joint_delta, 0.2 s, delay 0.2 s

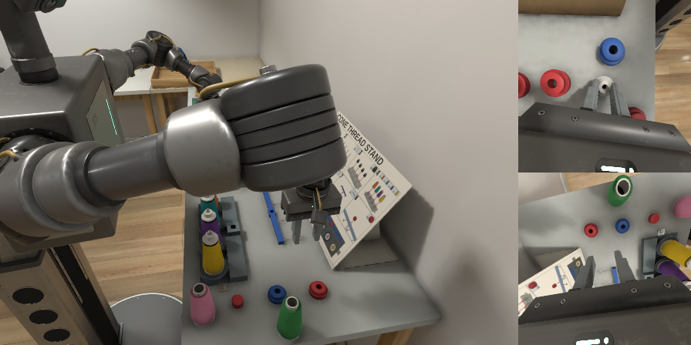R joints 117 29 -123 107 -66 18 -102, 518 -241 182, 0 0 -100, -100 6 0, 36. L joints 95 66 -124 107 -53 18 -161, 391 389 21, -15 -39 -91, -94 34 0, 21. Torso joints 697. Base. Camera 291 -661 675, 22 79 -57, 96 -27 1

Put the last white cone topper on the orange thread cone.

R500500500500500500499500 L550511519540446517520480
